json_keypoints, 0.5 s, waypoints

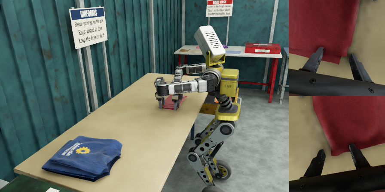R 302 97 843, 3 -4 -100, 1 -100 5, 55. L 425 96 840, -3 -4 -100, -2 100 -4, 60. Base. Camera -182 1711 1620, 40 -84 -37, -91 -41 -5
{"right": {"points": [298.3, 102.5, 962.5, 302.0, 134.7, 841.0, 302.7, 59.6, 844.3]}, "left": {"points": [429.4, 101.4, 959.8, 424.7, 136.1, 838.3, 426.0, 56.6, 841.7]}, "base": [0.0, 0.0, 0.000]}

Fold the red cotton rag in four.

{"right": {"points": [299.2, 102.6, 952.1, 302.8, 134.8, 830.6, 303.5, 59.7, 834.0]}, "left": {"points": [429.2, 101.5, 947.7, 424.5, 136.1, 826.2, 425.7, 56.7, 829.6]}, "base": [-0.1, 0.0, 0.000]}
